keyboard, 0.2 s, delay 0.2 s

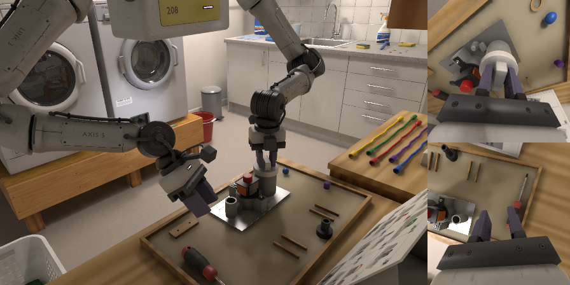R -35 408 544, 56 80 -22, -35 -1 -94, 34. L 135 448 793, 0 100 0, 100 0 8, 26. Base. Camera 570, -2 43 90, 100 4 0

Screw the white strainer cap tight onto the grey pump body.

L> x26
